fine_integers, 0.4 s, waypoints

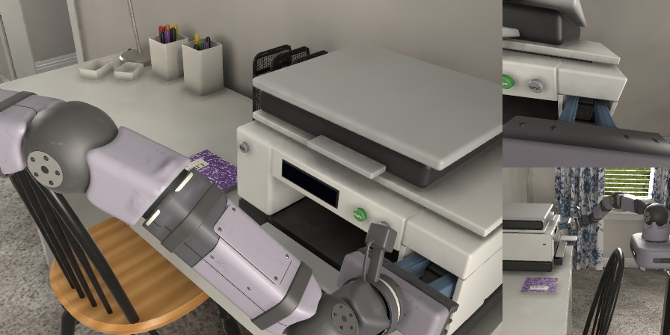R 577 -509 122, 96 -3 -27, -3 -100 0, 31. Camera 25 -710 604, 58 62 -53, 74 -68 0
57664,-50876,12232,24904,-437,18857,3103

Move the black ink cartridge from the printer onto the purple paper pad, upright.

46493,-50050,13647,24936,-373,18873,7
